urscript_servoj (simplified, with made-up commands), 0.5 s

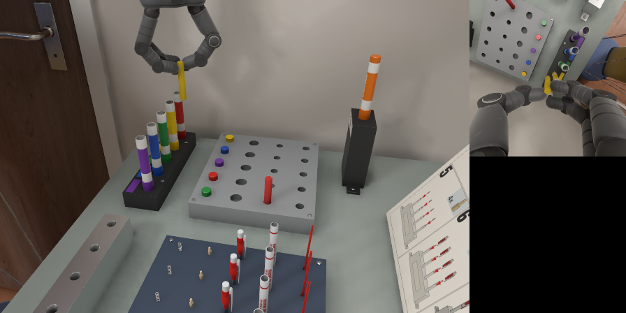R joints 123 13 -105 118 -69 24 9, 586 83 169, 1 -1 -100, -100 -9 -1, 2, tips 0 -15 159, 15 13 160, -15 8 159. Torso joints 586. Camera 633 -598 418, 6 83 -55, 100 -8 -1
servoj([2.1390, 0.2348, -1.8386, 2.0522, -1.2092, 0.4165, 0.1591])
rq_move(251)
set_thumb([0.000, -0.015, 0.159])
set_index([0.015, 0.013, 0.160])
set_middle([-0.015, 0.008, 0.159])
set_torso([0.586])

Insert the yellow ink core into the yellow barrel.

servoj([2.1310, 0.2110, -1.8107, 2.0851, -1.2022, 0.4150, 0.2245])
rq_move(255)
set_thumb([0.000, -0.012, 0.157])
set_index([0.015, 0.008, 0.158])
set_middle([-0.015, 0.008, 0.158])
